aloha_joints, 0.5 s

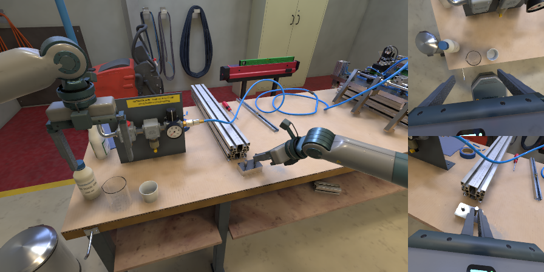R joints 47 72 -55 114 -123 48 28, 660 -393 69, 67 23 -70, 31 -95 -1, 11. L joints 99 30 -83 98 99 -101 70, 602 123 229, 0 0 -100, 0 -100 0, 128. Torso joints 594. Camera 140 -26 587, 79 -22 -57, -27 -96 0
[1.727, 0.515, -1.442, 1.709, 1.735, -1.754, 1.218, 1.00, 0.819, 1.248, -0.952, 1.998, -2.152, 0.835, 0.495, 0.08, 0.594]

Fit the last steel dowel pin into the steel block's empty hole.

[1.727, 0.516, -1.442, 1.710, 1.735, -1.754, 1.219, 1.00, 0.798, 1.241, -0.958, 1.989, -2.175, 0.815, 0.499, 0.00, 0.594]
